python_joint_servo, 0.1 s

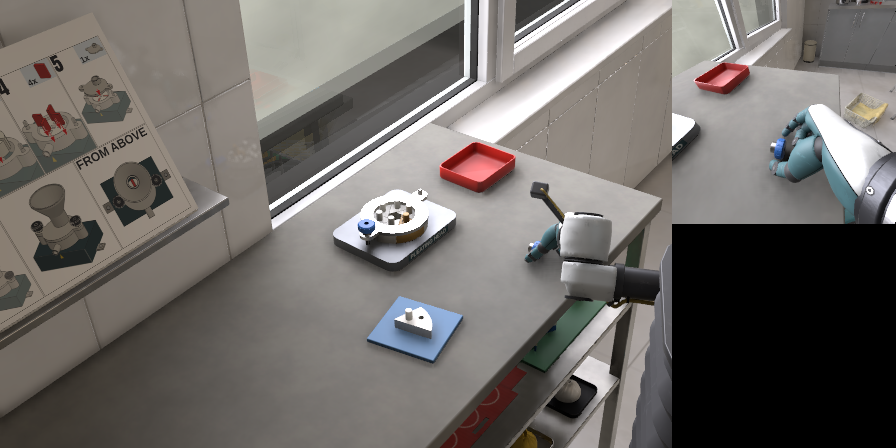R joints -17 1 109 -50 -81 133, 316 -379 17, 56 -27 -79, -43 -90 0, 28, tips 15 17 124, 15 76 125, 7 44 74, -10 40 66, -21 39 60. Torso joints 448. Base. Camera 272 897 972, 26 -78 -57, -96 -26 -8
arm.servo_j([-0.300, 0.017, 1.897, -0.864, -1.408, 2.318])
arm.gripper.move(0.028)
arm.move_thumb(0.015, 0.017, 0.124)
arm.move_index(0.015, 0.076, 0.125)
arm.move_middle(0.007, 0.044, 0.074)
arm.move_ring(-0.010, 0.040, 0.066)
arm.move_little(-0.021, 0.039, 0.060)
torso.move(0.448)
base.move(0.000, 0.000, 0.000)

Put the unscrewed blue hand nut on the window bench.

arm.servo_j([-0.300, 0.017, 1.899, -0.863, -1.409, 2.317])
arm.gripper.move(0.022)
arm.move_thumb(0.015, 0.023, 0.124)
arm.move_index(0.015, 0.071, 0.125)
